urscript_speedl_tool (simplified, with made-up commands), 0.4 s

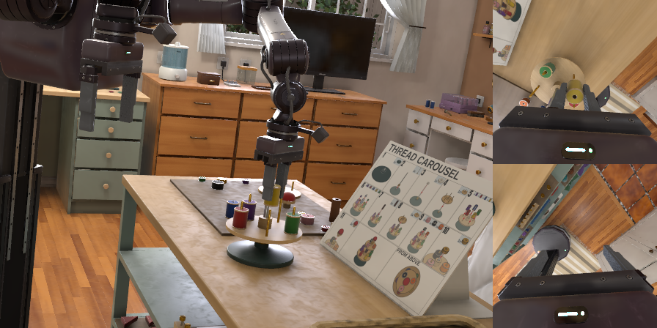R -193 203 1107, -1 100 0, -33 0 -94, 110. L 105 378 1442, -1 100 0, -62 0 -79, 30. Base. Camera 542, 3 22 98, 99 -13 0

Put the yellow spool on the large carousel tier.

right: speedl(in_tool([0.000, 0.000, 0.000, 0.00, 0.00, 0.00]), a=5)
right: rq_move(0)
left: speedl(in_tool([0.000, -0.004, 0.059, 0.00, 0.00, 0.00]), a=5)
left: rq_move(254)
set_base([0.000, 0.000, 0.000])
